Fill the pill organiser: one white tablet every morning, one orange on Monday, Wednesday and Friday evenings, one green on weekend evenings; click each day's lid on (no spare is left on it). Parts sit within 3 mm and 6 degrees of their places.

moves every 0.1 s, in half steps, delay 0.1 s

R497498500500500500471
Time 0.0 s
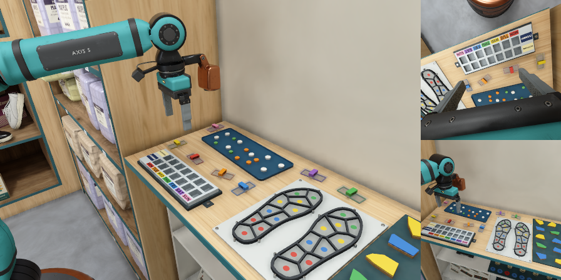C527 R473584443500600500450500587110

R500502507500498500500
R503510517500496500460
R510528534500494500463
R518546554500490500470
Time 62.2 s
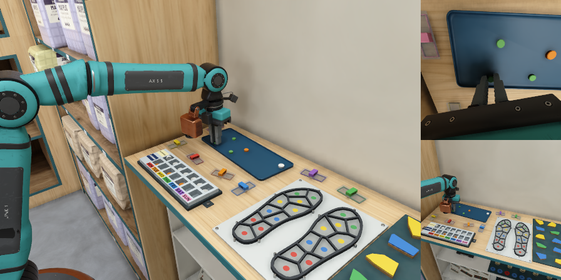C527 R496626491500600500574500433012

R478456424
R469464398
R465476386
R464488380
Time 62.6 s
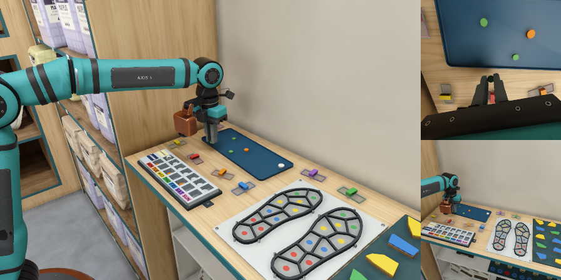C527 R492620476501600501574500433012

R464492380
R464496380
R464498380
R464502380
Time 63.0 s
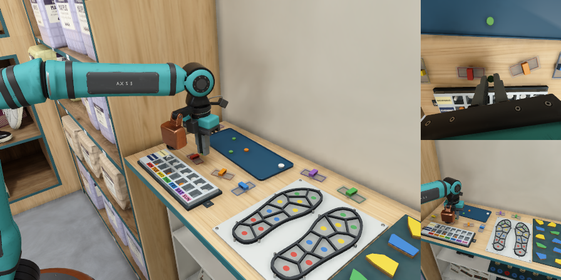C527 R485619454500600501574500433012

R463502382
R465506386
R467508394
R473514410
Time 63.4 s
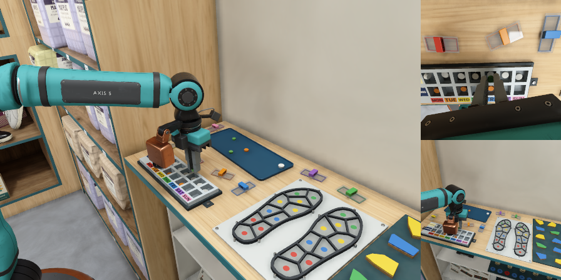C527 R479620433501600501574500433012

R479520432
R487522459
R493520483
R497512498
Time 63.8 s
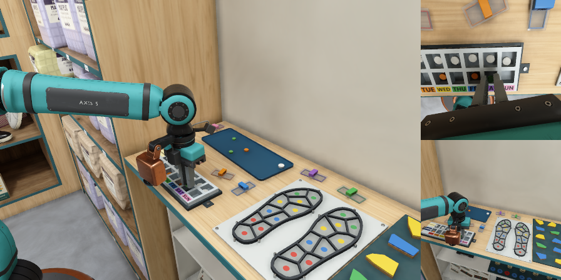C527 R477624424500600500574500433012

hold
hold
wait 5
R496498502500500500510
hold
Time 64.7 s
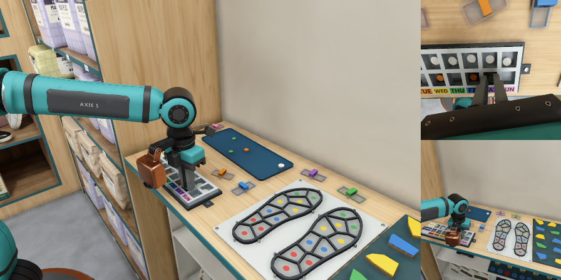C527 R477625424500600500574500433014

hold
hold
R502492504
R508480513
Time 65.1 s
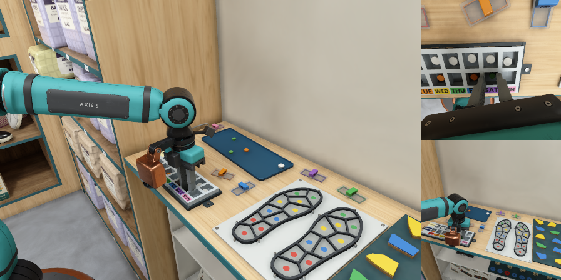C527 R477625425500600500574500433022

R522472538
R541472567
R557478593
R563486605
